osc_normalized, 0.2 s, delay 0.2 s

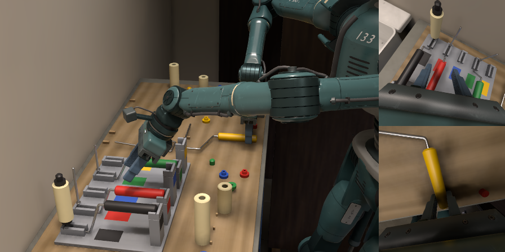R 307 -249 25, 0 0 -100, -26 -97 0, 23. L 658 92 157, 59 -3 -81, -1 -100 3, 48. Base. Camera 589 1097 807, -6 -88 -48, -100 8 -2

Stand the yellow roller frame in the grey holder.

[0.006, 0.004, 0.211, -0.069, -0.021, 0.053, 1.00, -0.031, -0.007, 0.108, -0.026, 0.028, 0.215, 0.13, 0.000, 0.000, 0.000]
